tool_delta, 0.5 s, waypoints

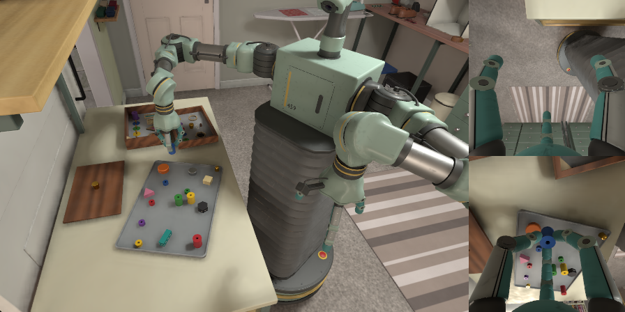R -220 656 799, 0 100 -1, 92 0 -38, 22, tips 0 -17 146, 17 10 146, -17 10 147. L 234 523 390, 0 100 0, -69 0 72, 142, tips 0 82 147, 71 -41 147, -71 -41 147. Base. Camera 764, 2 66 75, 100 -3 0

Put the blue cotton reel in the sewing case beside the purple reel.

R607304496500500513485t500508496i491495495m511493494 L500500500500500500500 B500500500
